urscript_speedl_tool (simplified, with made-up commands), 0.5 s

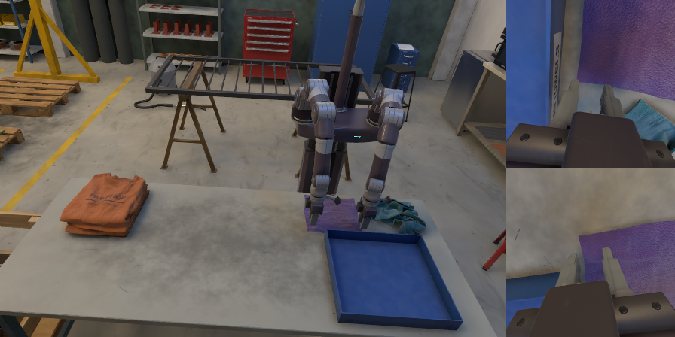R 321 1068 1108, 0 100 0, 2 0 100, 33. L 549 1074 1100, 0 100 0, 3 0 100, 33. Base. Camera 1952, 3 58 81, 100 -5 0

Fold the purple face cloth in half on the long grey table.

right: speedl(in_tool([0.002, 0.002, 0.021, 0.00, 0.00, 0.00]), a=5)
right: rq_move(165)
left: speedl(in_tool([0.000, -0.001, 0.021, 0.00, 0.00, 0.00]), a=5)
left: rq_move(166)
set_base([0.000, 0.000, 0.000])
